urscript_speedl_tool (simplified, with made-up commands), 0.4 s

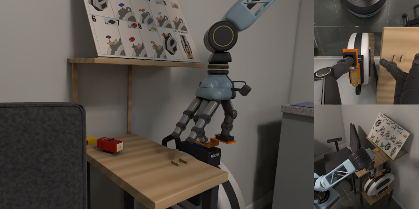R 178 187 694, 2 100 0, -81 2 -59, 73, tips 0 -49 175, 30 125 157, 0 47 178, -30 124 157. Base. Camera 1059, 1 15 99, 100 -3 0

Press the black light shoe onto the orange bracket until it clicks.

speedl(in_tool([0.003, 0.004, -0.045, 0.14, 0.00, 0.00]), a=5)
rq_move(132)
set_thumb([0.000, -0.001, 0.002])
set_index([0.000, 0.000, 0.000])
set_middle([0.000, 0.000, 0.000])
set_ring([0.000, 0.000, 0.000])
set_base([0.000, 0.000, 0.000])
